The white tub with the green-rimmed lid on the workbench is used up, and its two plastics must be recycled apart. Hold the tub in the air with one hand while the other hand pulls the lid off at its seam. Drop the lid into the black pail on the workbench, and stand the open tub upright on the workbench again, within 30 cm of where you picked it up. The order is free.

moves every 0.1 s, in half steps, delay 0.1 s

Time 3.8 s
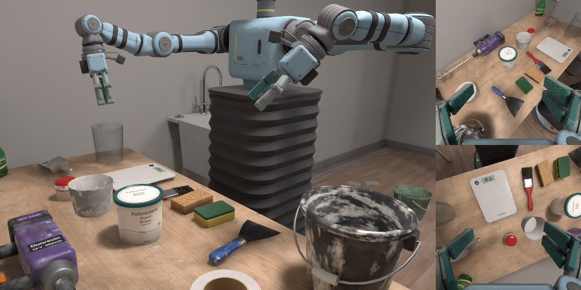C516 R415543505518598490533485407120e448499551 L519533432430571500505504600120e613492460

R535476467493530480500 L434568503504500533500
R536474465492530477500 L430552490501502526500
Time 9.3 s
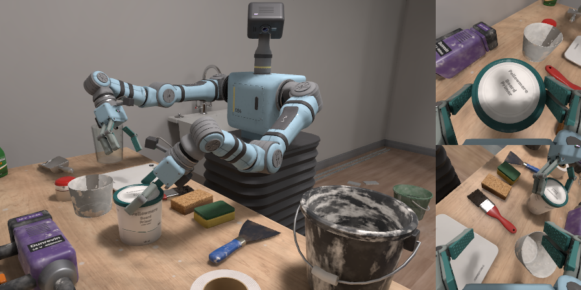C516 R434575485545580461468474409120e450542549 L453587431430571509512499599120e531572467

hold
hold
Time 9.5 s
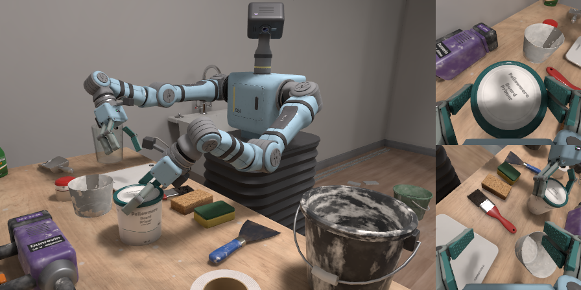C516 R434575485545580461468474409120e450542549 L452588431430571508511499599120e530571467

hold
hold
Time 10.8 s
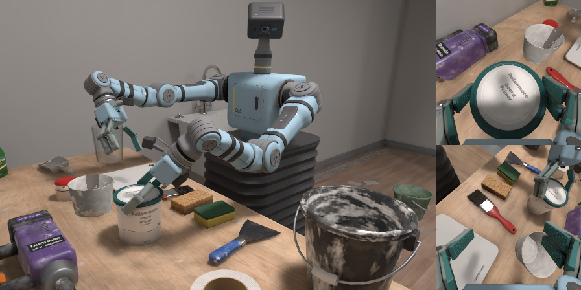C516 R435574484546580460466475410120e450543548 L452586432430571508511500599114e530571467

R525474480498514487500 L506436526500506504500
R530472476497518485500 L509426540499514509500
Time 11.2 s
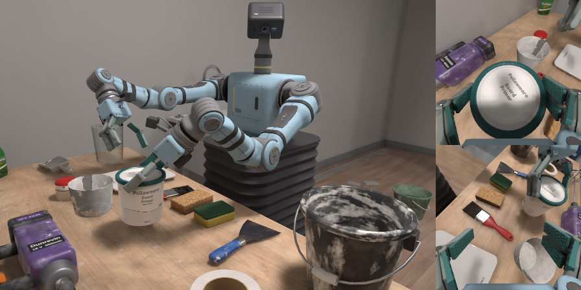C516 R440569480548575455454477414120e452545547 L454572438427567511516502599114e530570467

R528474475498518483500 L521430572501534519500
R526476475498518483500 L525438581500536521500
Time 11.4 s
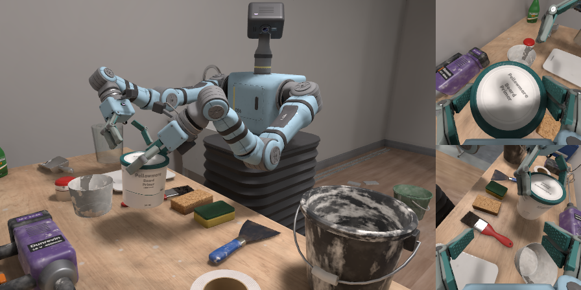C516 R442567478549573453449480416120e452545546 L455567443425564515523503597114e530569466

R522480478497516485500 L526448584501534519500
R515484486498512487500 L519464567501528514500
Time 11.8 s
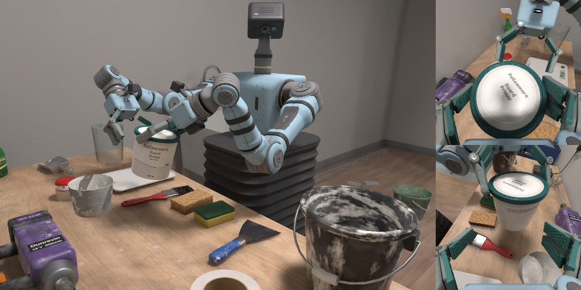C516 R447562473551567446437486424120e454549545 L460555460422554532543510590114e532572466

hold
hold
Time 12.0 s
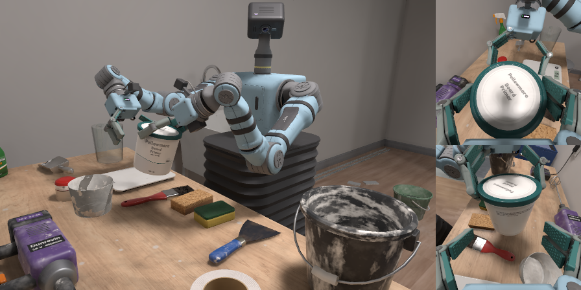C516 R447562473551566445436486424120e454549545 L461555462422553534545510589114e532572466

L500498500500502500500
hold
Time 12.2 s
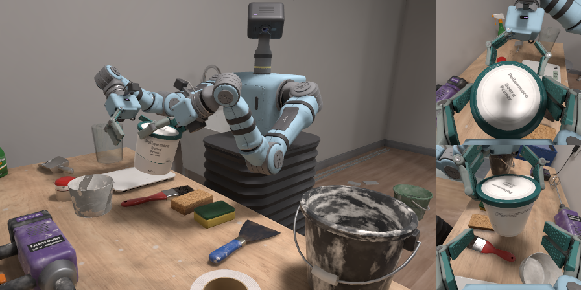C516 R447562473551566445436486424120e454549545 L461555462423553534546509588114e532572466

hold
hold
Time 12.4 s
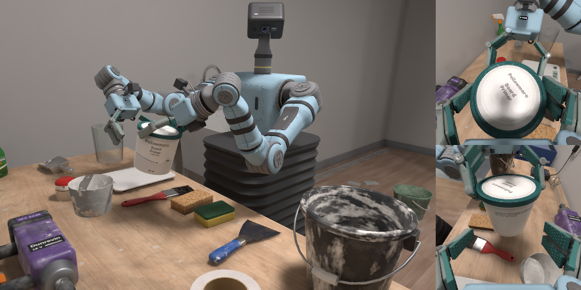C516 R447562473551566445436486424120e454549545 L461555462423553535546509588114e532572466

R507502492
R516504484497500501500
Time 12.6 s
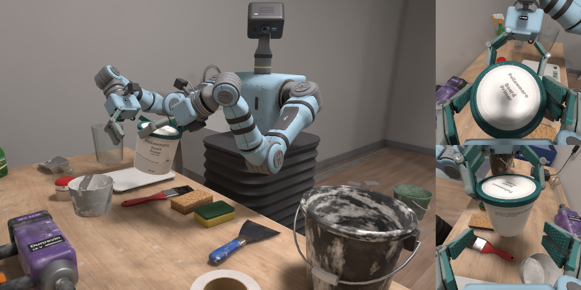C516 R447562472551566445436486424120e454549545 L460555462423553535546509588114e532572466

R533508471
R543510462
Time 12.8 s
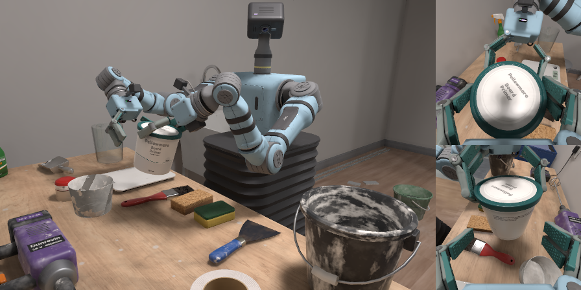C516 R449563470551565444436485424120e455549544 L460555462423553535546509588114e532572466

R544512459
R539510465
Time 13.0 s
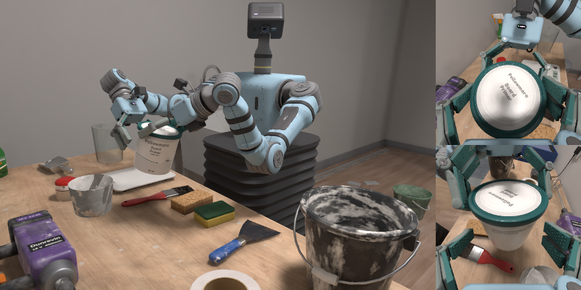C516 R454564466551565444436485424120e458550542 L460555462423553535546509588114e532572466

R531506474
R523504481498502499500
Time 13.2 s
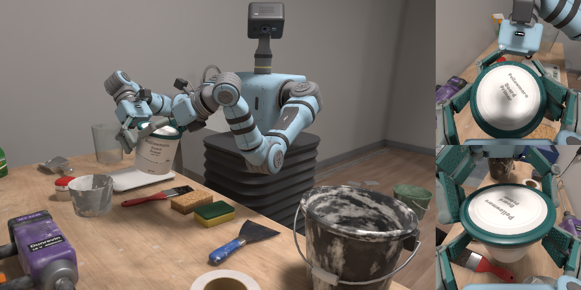C516 R459565462551565444436485424120e462550540 L461555462423553535546509588114e532572466

R512502491
R505500496
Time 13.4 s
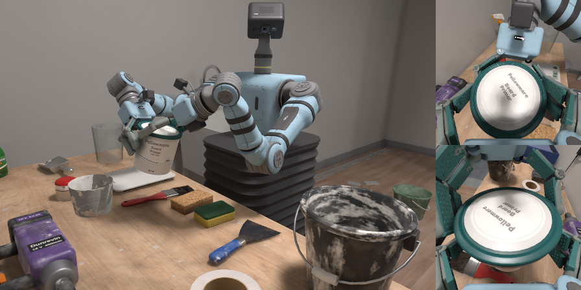C516 R460566461551565444436485425120e462550539 L461555462423553535546509588114e532572466

hold
R500500500500500500466
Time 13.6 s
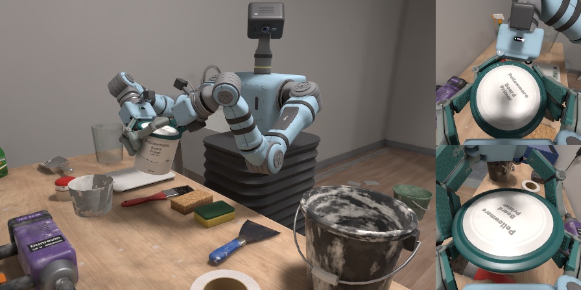C516 R460566460551565444436485425120e463550539 L461555462423553535546509588114e532572466

hold
hold
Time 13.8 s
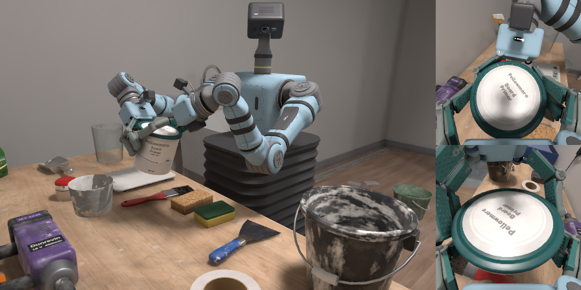C516 R460566460551565444436485425106e463550539 L460555462423553535546509588114e532572466

hold
hold
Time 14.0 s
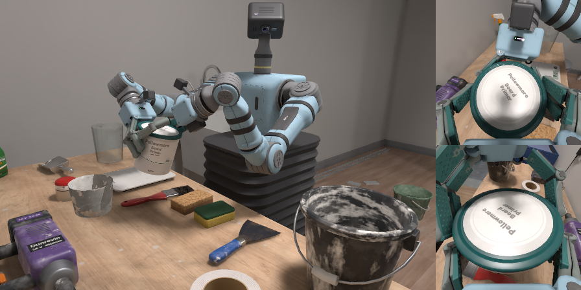C516 R460566460551565444436485425100e463550539 L461555462423553535546510588114e532572466

hold
hold
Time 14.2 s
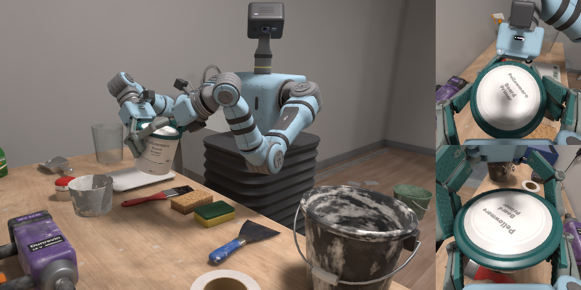C516 R460566461551565444436485425098e463550539 L461555462423553535546510588114e532572466

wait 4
L501494503
L503488502
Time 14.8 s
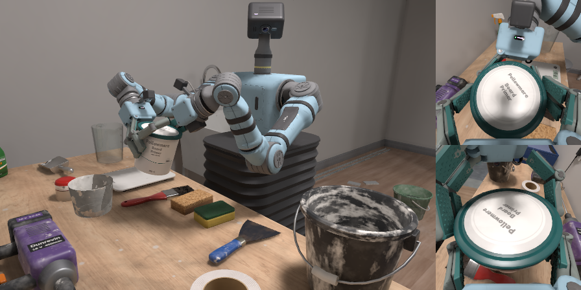C516 R460565461551565444436485425098e463550539 L461555462423553535546510588114e532572466

L507478500
R501502498 L514472496
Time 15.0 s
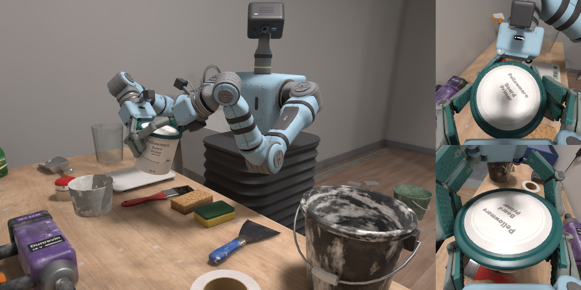C516 R460565461551565444436486425098e463550539 L461554462423553535546510588114e532572466

L520470493
L523472492
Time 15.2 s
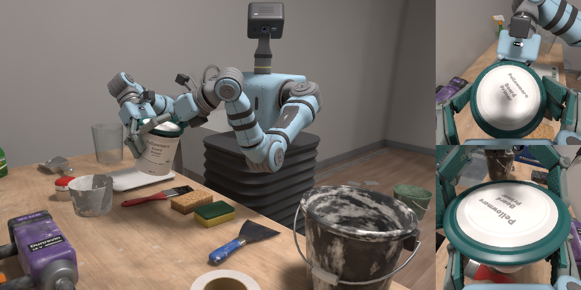C516 R460566460551565444436485425098e463550539 L462551461423553535546509588114e532570465

L515480495
L508490498
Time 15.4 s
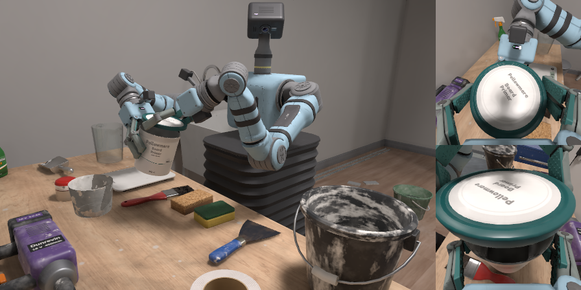C516 R460566460551565444436485425098e463550539 L464548460423553535546509588114e533568463

hold
hold
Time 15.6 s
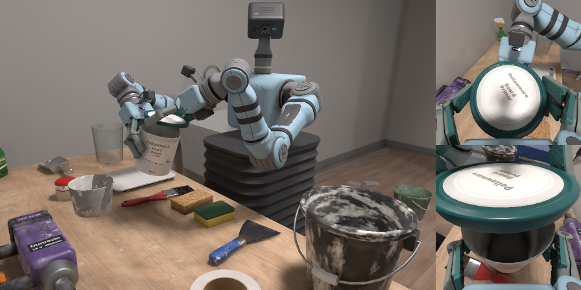C516 R460566460551565444436485425098e463550539 L466547460423553535546509588114e534567462

hold
R494508503
R488518505499502497500 L503498499
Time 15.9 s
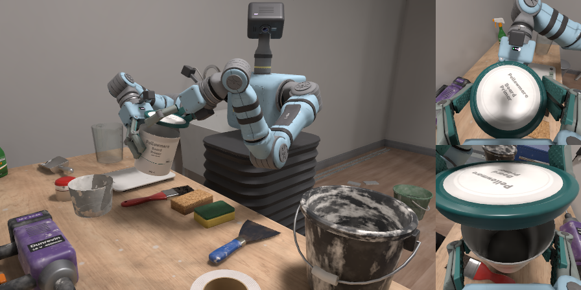C516 R460566460551565444436485425098e463550539 L465547460423553535546509588114e534567462

R490526501498508492500 L508498493500498500500
R497530494495512485500 L519500483501496498500
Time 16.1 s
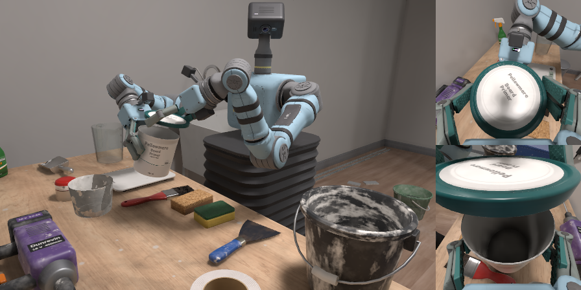C516 R459568461551564443435486425098e462551540 L466547460423553535546509588114e534567462

R510540478495520481500 L542500464502490497500
R522554466494526478500 L565498443501484494500
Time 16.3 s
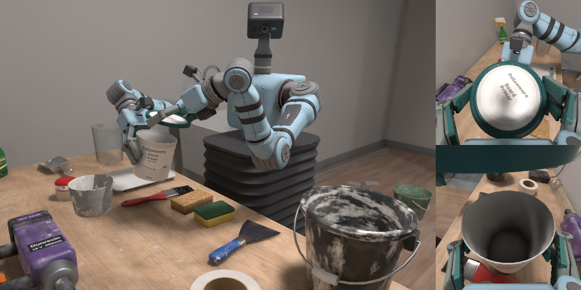C516 R458572460552560439430489429098e463558541 L468547458422554533544509589114e538567459

R526570459496526479500 L581498431501480491500
R524582458498522480500 L589498425500478488500
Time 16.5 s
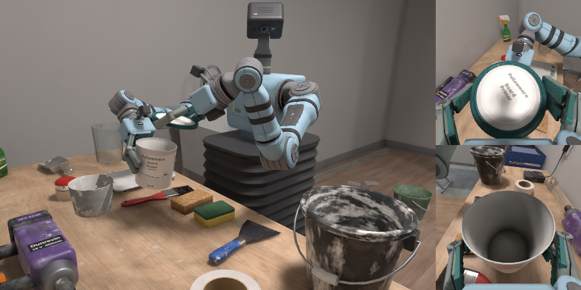C516 R461578456551555433423494436098e466565541 L476547451422555528538507592114e546566455

R517580466498514487500 L589498425501474487500
R509570475499510495500 L587498425502472485500
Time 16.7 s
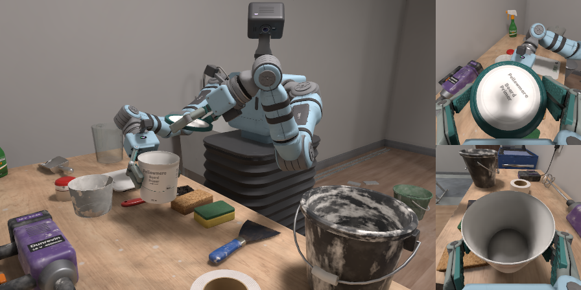C516 R463585452550552431420498440098e468566541 L483546445422557524533506594114e551565453

R504554486 L586500427502470485500
R501540494 L588502426504468486500
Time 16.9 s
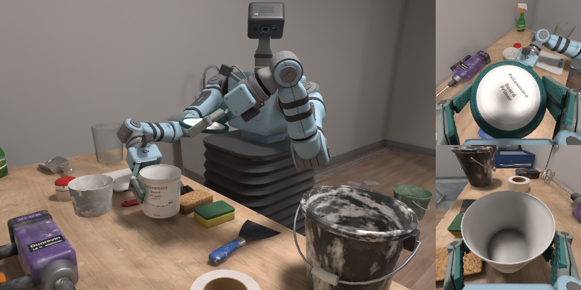C516 R464592450550550429418500443098e469567541 L492546437422561516524504597114e559562451

R501526498 L591506426505466487500
R500516500 L594508425505466487500
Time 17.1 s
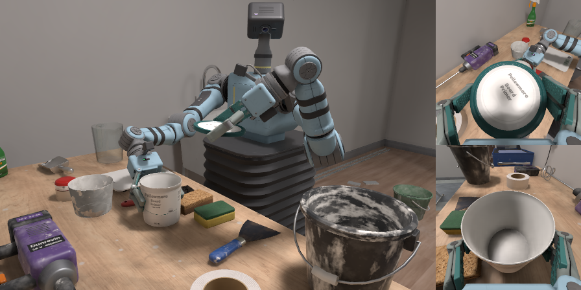C516 R464597449549550428417500444098e469567541 L501546430424564509513502599114e567559449

L590512427505464487500
L588516426506464490500
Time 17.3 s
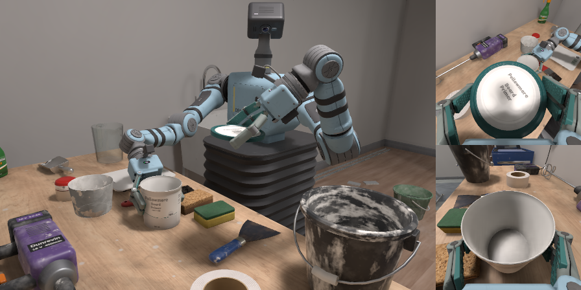C516 R465598449549550428417500444098e469567541 L511547422426567502501499600114e576557448

L591520426506462490500
L592522428504462489500
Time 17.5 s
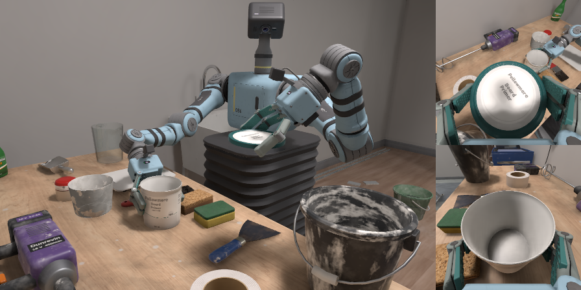C516 R465598449549550428417500444098e469567541 L522549413429570493486496599114e586554449

L594526429504462489500
L591528430504464489500
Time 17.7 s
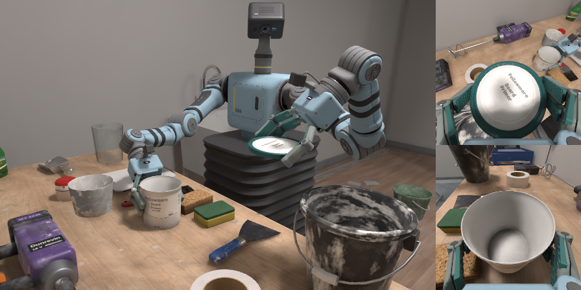C516 R465598449549550428417500444098e469567541 L530551407432572487476495597114e589553450

L593532431503464488500
L592532435501464487500
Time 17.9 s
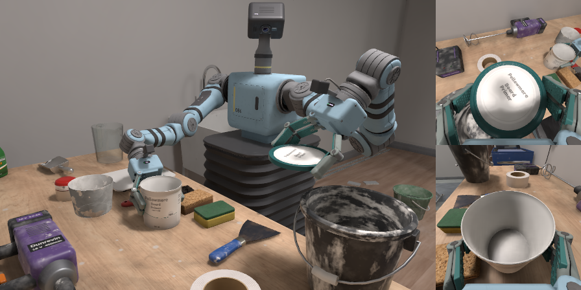C516 R465598449549550428417500444098e469567541 L539554400436575481464494593114e595551451

L584528447498468487500
L571524457497474489500
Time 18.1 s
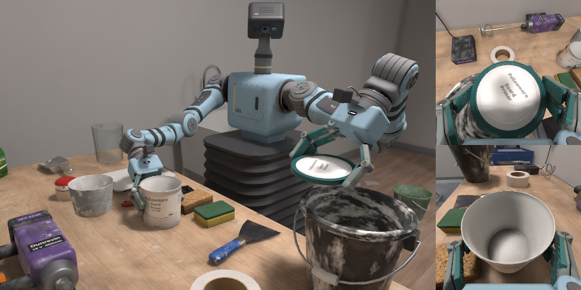C516 R465598449549550428417500444098e469567541 L549557393442577474453494588114e599550453

L544516472498484492500
L523508483500492496500
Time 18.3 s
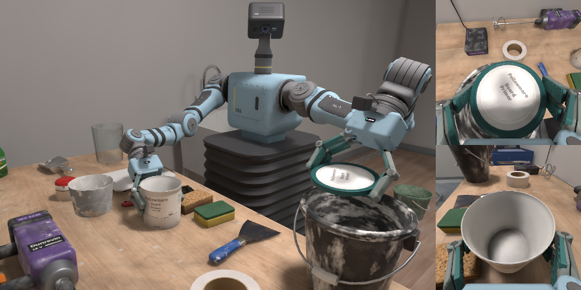C516 R465598449549550428417500444098e469567541 L558560388448579467443497582114e603548454

L506504494499496497500
hold
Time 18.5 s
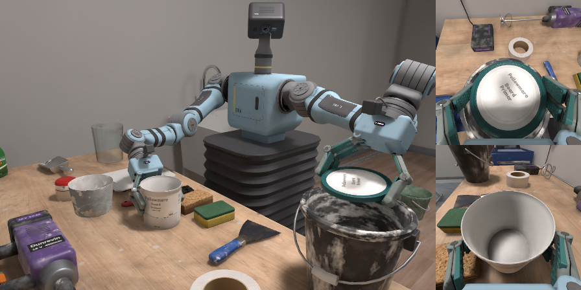C516 R465598449549550428417500444098e469567541 L560561387450580467442497581114e603548454

L500500500
hold
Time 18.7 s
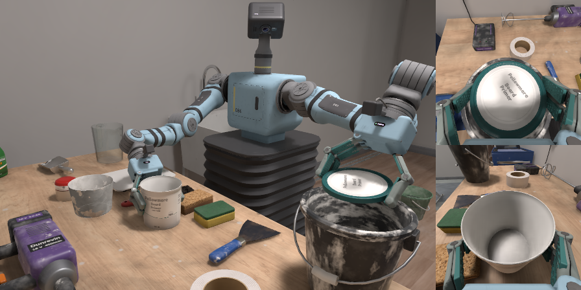C516 R465598449549550428417500444098e469567541 L559561387451580465441499581114e603548454

R500506500500500500522 L498500499502500501510
hold
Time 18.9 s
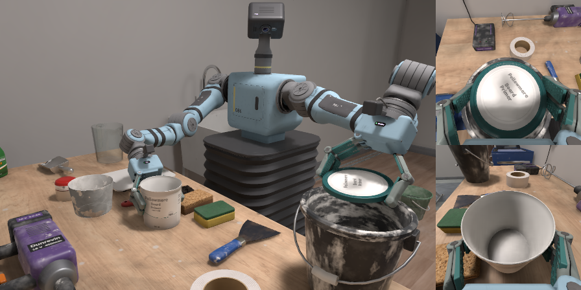C516 R465598449549550428417500444098e469567541 L560561387450580466441498581115e603548454

L498500499500500500500
hold
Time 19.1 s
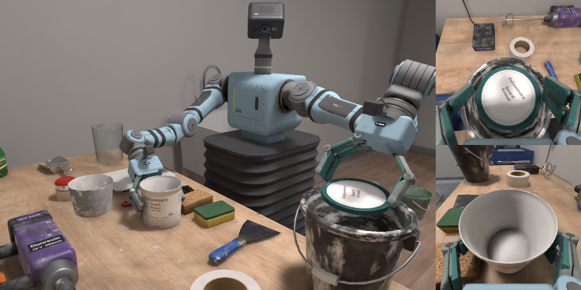C516 R465599449549550428417500444119e469568541 L559561387450580466441497581120e603548454

R499498502
R497494505
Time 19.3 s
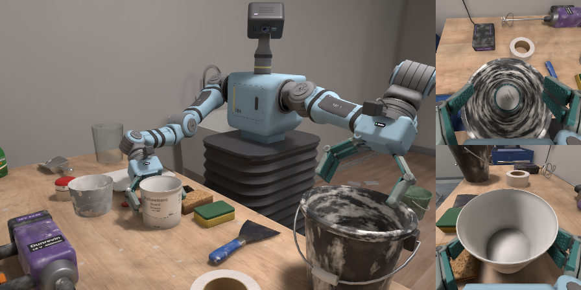C516 R465599449549550428417500444120e469568541 L559561387450580466441498581120e603548454

R490490513
R481478526 L500498500
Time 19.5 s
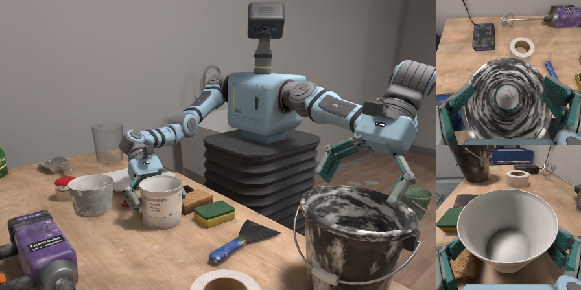C516 R464598449549550428417500444120e469568541 L560561387450580466441498581120e603548454

R473466540 L501490503
R466450552500498500500 L506472506
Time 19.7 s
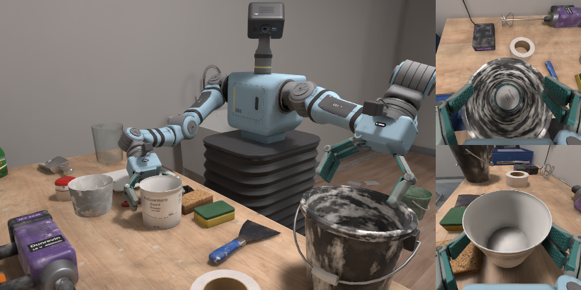C516 R462596451548550428417500444120e469571542 L560561386450580466441498581120e603548454

R464442555 L510454510
R469444549 L512442511
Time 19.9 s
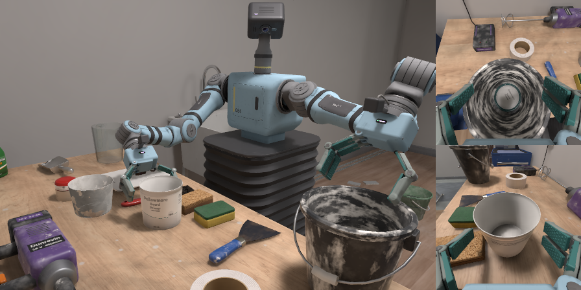C516 R458590458548550428417499445120e466574546 L561557387450580466441498581120e601547453

R475454539 L513438510
R486472524 L510452506
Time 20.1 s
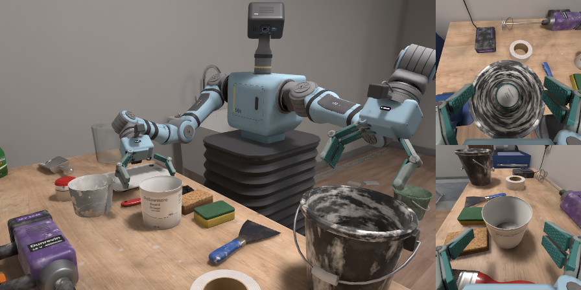C516 R454584463548550428417499445120e464575548 L562550388450580466441498581120e597545451

R495488509 L505470503
L502486501
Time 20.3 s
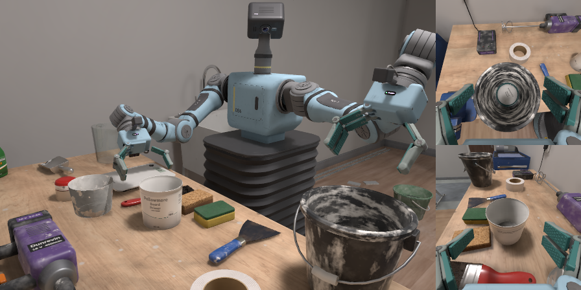C516 R453582465548550428417500444120e463574548 L563546389450580466441498581120e594543450

hold
hold
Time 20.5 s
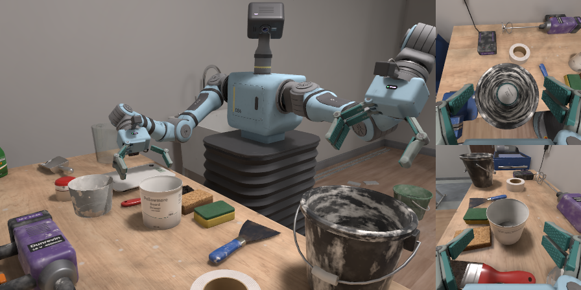C516 R453582465549550428417500444120e463574548 L563545389450580466441498581120e594542450

hold
hold
L501498503
